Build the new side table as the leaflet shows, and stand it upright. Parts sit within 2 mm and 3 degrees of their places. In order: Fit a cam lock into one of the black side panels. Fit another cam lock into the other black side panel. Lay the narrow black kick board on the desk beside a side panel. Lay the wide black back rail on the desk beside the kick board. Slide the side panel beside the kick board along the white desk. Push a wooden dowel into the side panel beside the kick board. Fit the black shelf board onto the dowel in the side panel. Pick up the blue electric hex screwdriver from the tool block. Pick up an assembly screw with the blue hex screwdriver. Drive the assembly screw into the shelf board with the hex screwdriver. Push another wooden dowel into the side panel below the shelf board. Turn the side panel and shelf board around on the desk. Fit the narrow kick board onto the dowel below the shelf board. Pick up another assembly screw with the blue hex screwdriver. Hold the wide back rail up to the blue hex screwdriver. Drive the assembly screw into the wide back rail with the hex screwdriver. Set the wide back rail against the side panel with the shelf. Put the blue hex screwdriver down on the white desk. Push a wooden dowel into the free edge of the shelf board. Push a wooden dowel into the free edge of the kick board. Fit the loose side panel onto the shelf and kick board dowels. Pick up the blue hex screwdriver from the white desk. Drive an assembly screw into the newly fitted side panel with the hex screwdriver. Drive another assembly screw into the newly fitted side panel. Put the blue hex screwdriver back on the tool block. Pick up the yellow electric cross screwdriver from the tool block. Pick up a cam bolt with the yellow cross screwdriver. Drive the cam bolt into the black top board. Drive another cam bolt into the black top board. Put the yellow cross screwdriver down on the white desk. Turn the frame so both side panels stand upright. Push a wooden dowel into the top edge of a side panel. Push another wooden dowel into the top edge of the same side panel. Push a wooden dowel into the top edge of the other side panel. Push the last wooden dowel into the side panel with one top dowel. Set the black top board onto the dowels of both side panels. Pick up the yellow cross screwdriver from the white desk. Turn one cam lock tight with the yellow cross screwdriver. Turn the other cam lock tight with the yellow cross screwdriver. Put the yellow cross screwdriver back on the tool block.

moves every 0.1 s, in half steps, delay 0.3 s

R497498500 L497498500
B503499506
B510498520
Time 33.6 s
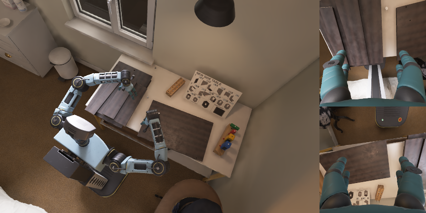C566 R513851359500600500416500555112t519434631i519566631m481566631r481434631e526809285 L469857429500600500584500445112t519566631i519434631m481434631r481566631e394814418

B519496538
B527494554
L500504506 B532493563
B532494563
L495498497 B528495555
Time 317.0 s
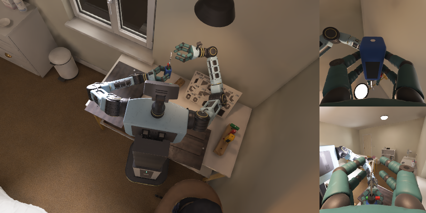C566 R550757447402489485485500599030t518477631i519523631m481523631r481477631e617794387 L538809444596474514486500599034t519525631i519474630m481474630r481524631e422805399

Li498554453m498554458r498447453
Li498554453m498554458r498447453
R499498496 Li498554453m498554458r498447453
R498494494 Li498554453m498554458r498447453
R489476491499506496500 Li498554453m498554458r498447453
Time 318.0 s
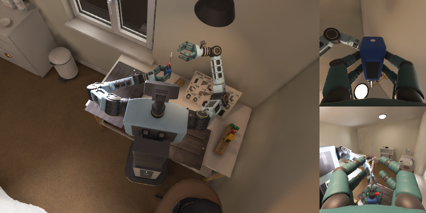C566 R553753448401492489489501599030t518477631i519523631m481523631r481477631e619792386 L539809444596474514486500599034t519525631i519474630m481474630r481524631e422805399

R447414477494540477500 Li498554453m498554458r498447453
R447422477494540477500 Li498554453m498554458r498447453
R445434475494540477500 Li498554453m498554458r498447453
R445444475494540477500 Li498554453m498554458r498447453
R445454475494540477500 Li498554453m498554458r498447453
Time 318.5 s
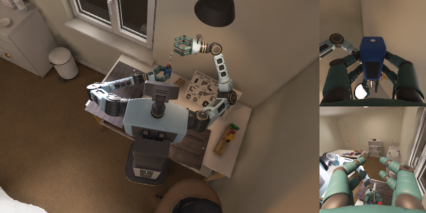C566 R543736445401508514514506599030t518477631i519523631m481523631r481477631e626780384 L539809444595474514486500599034t519525631i519474630m481474630r481524631e422805399

R445464475494540477500 Li498554453m498554458r498447453
R445476475494540474500 Li498554453m498554458r498447453
R445486475494540474500 Li498554453m498554458r498447453
R448496478494540477500 Li498554453m498554458r498447453
R452504480495536478500 Li498554453m498554458r498447453
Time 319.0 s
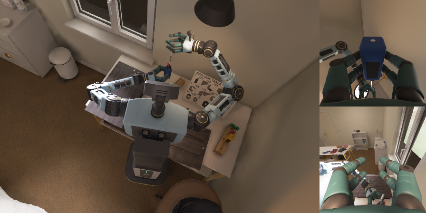C566 R532726441411526539541506591030t518477631i519523631m481523631r481477631e628762384 L539809444595474514486500599034t519525631i519474630m481474630r481524631e422805399

R459510482496530483500e473438505 Li498554453m498554458r498447453
R470510486497522487500 Li498554453m498554458r498447453
R481506490498514491500 Li498554453m498554458r498447453
Li498554453m498554458r498447453
R499500496 Li498554453m498554458r498447453
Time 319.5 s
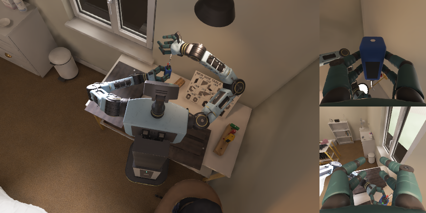C566 R523727438429540557563501578030t518477631i519523631m481523631r481477631e624747386 L538809444595474514486500599034t519525631i519474630m481474630r481524631e422805399

Li498554453m498554458r498447453
Li498554453m498554458r498447453
Li498554453m498554458r498447453
L507490489i498554453m498554458r498447453
L515476477i498554453m498554458r498447453
L529458463i498554453m498554458r498447453
L540442448i498554453m498554458r498447453
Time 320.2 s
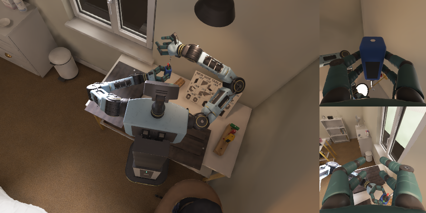C566 R521727437432543560566500575030t518477631i519523631m481523631r481477631e622743386 L538809444595474514486500599034t519525631i519474630m481474630r481524631e422805399

L551430436i498554453m498554458r498447453
L555422428i498554453m498554458r498447453
L559418424i498554453m498554458r498447453
L559416424i498554453m498554458r498447453
L561416423i498554454m498554459r498447453
